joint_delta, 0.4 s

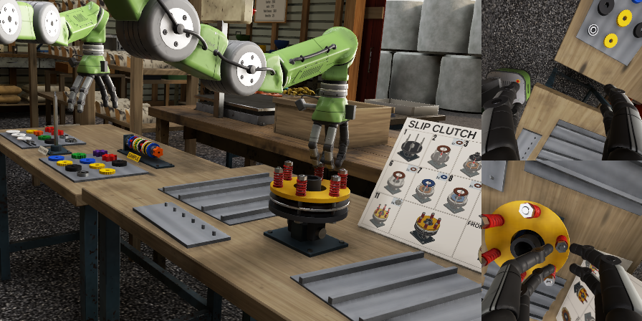R joints 15 34 23 47 132 131 117, 627 -341 992, 0 0 -100, 100 1 0, 24, tips 19 -20 147, 18 20 146, -18 20 147, -18 -20 146. L joints 22 37 40 24 136 126 -61, 622 416 1036, 1 0 -100, 100 9 1, 126, tips 19 74 147, 18 -74 147, -18 -74 146, -18 74 147. Torso joints 815. Base. Camera -482 -799 1250, 83 52 -22, 54 -84 6

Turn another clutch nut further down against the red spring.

R498493479540480528735500t500500500i500500500m500500500r500500500 Lt500499501i500501500m500500500r500501499 B500500500
